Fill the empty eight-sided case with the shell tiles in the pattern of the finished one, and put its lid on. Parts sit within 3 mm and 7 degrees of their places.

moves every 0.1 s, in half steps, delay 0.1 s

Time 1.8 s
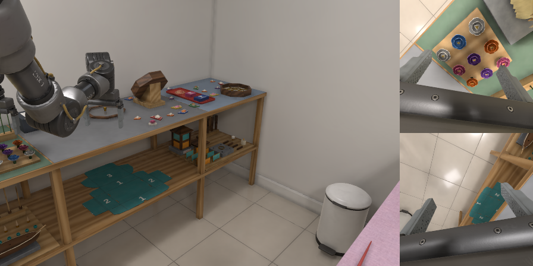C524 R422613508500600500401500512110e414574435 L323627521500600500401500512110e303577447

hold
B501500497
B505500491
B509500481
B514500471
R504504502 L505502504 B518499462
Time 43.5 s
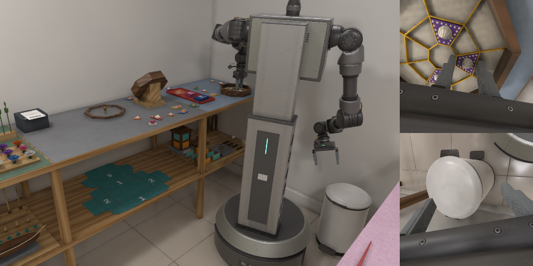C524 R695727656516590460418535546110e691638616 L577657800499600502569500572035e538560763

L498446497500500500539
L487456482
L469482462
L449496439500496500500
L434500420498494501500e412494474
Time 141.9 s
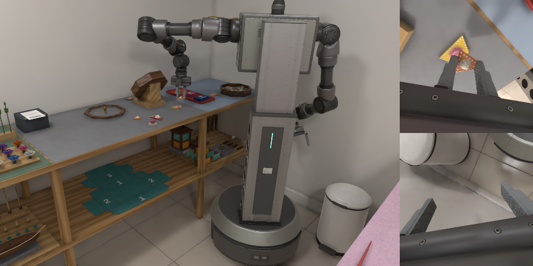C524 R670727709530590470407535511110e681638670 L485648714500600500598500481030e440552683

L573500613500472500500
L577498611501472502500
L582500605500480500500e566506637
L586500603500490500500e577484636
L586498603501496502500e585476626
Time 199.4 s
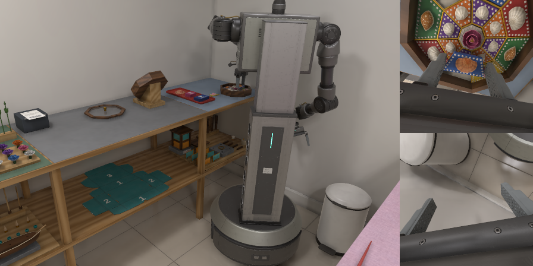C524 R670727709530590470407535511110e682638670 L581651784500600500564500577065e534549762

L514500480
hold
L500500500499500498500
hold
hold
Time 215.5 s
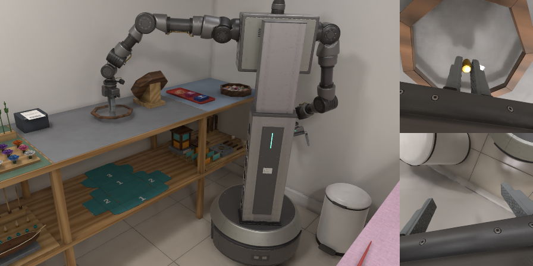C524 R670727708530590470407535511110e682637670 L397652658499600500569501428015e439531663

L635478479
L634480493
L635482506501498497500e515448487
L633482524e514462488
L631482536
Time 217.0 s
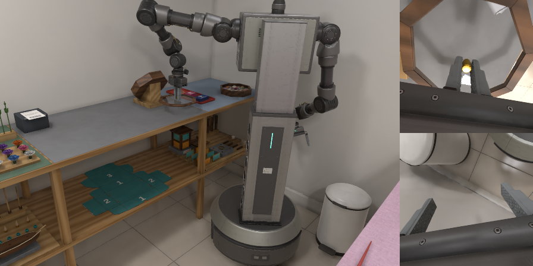C524 R670727709530590470407535511110e682638670 L475645691500600500570500429015e440527670

hold
hold
L538498543
L569498581
L561500578
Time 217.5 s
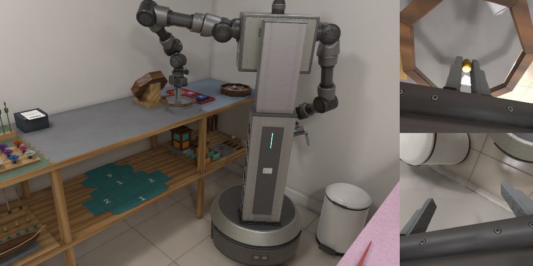C524 R670727708530590470407535511110e682638670 L480645696500600500570500429015e438539674

L541500557500498500500
L535498542
L533498539
L533500539e516558548
L532500540e515528558
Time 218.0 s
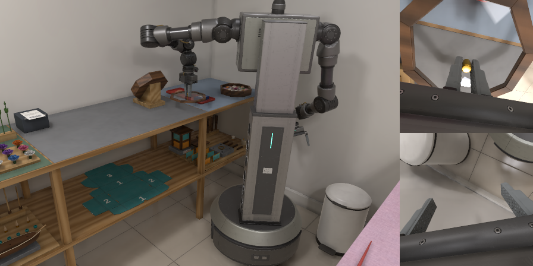C524 R670727708530590470407535511110e682638670 L492645711500600500571500429015e441562684

L529498539e516504565
L530498536e518500564
L531498538e518500561
L537498546e523500570
L557498569e544500602
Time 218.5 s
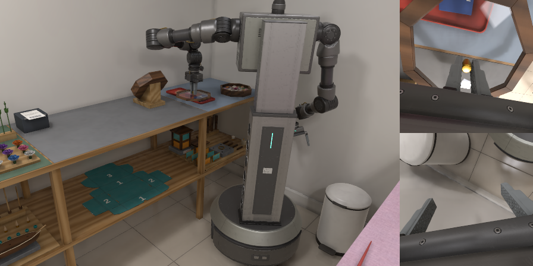C524 R670727709530590470407535511110e682638670 L499645720500600500571500429015e446563702

L579500591e567494630
L591498600e583476639
L596498597e590460631
L596498593e598452617
L595498591502498499500e604448602
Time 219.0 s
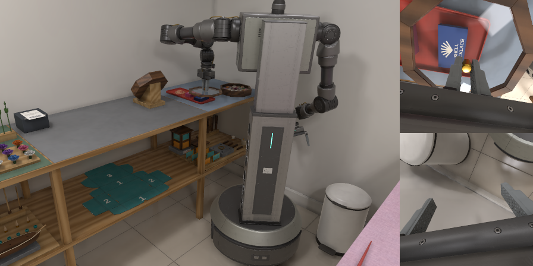C524 R670727709530590470407535511110e682638670 L521645744500600499571500429015e469556736

L594498594e607456587
L594498594
L598500592
L598500592
L595502591
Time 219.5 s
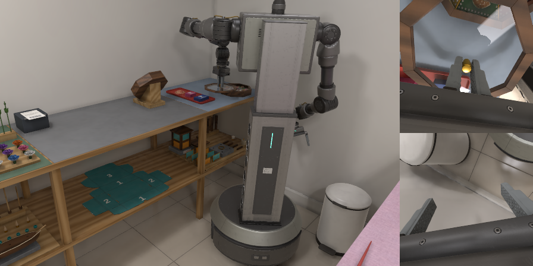C524 R670727709530590470407535511110e682638670 L549645771500600499572500430015e497551755

L591502588
L582504580
L567504565
L547502547
L530500529
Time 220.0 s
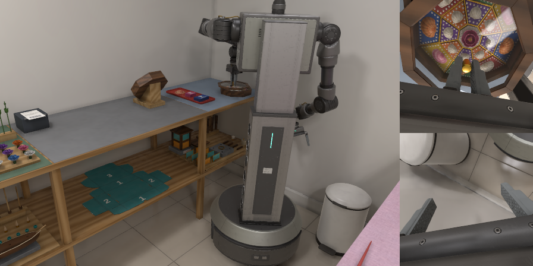C524 R670727709530590470407535511110e682638670 L569646791500600500571500430015e522553761

L513500511
hold
hold
hold
L498504501498500501500
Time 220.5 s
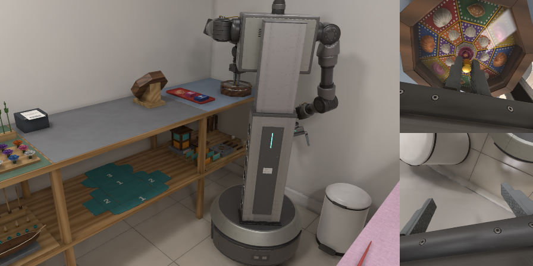C524 R670727709530590470407535511110e682638670 L571646792500600500571500430015e525553761

L498506504
L499508503499500503500
L500508500
L499512498
L498512501
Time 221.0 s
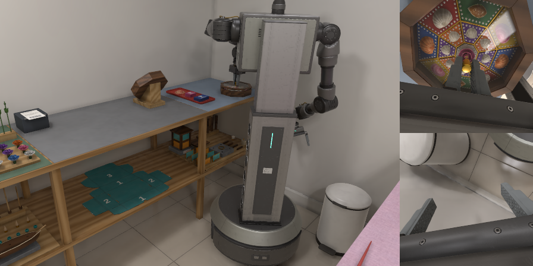C524 R670727709530590470407535511110e682638670 L571649793499600499571500430015e527555761

L500508500
L500502500
hold
hold
L500500500500498500513
hold
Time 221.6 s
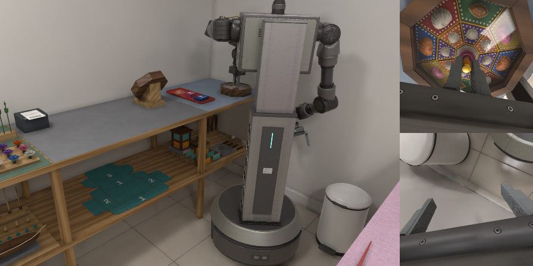C524 R670727709530590470407535511110e682638670 L571650793499600499571500430015e527555761

L500500500500500500500
hold
hold
hold
L500486500500500500510
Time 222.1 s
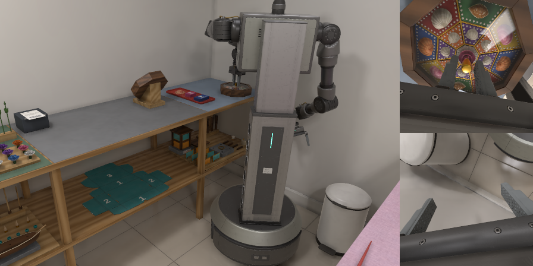C524 R670727709530590470407535511110e682638670 L571650793499600499572500430035e527555761

L500460500
L498434497500500500532e488444502
L497418486e483420503
L490416466e470410496
L484420443e456422491
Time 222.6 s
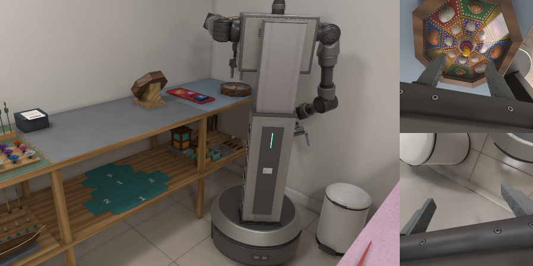C524 R670727709530590470407535511110e682638670 L569632788499600500572501430070e523540761

L476436426e451434486
L473454421e450444485
L480474436e464468488
L491488468e485486494
hold
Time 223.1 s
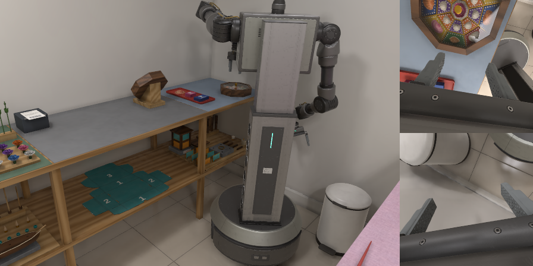C524 R670727708530590470407535511110e682638671 L565623774499600500572501430070e513528758

hold
hold
hold
L499500498
hold
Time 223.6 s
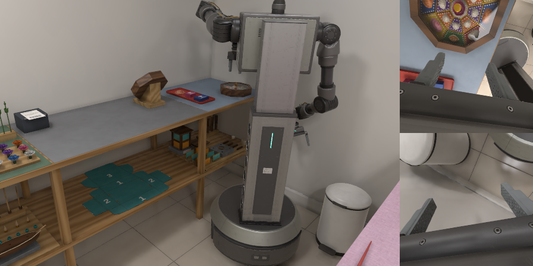C524 R670727709530590470407535511110e682638671 L565623774499600499572500430070e513528758

hold
hold
hold
hold
hold
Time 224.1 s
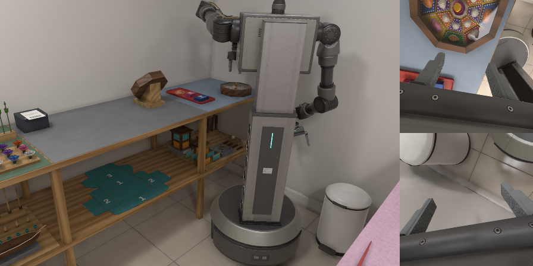C524 R670727709530590470407535511110e682638670 L565623774499600499572500430070e513528758

hold
hold
hold
hold
hold
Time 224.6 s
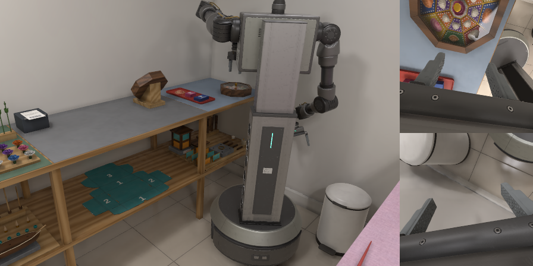C524 R670727709530590470407535511110e682638671 L565623774499600499572500430070e513528758

done
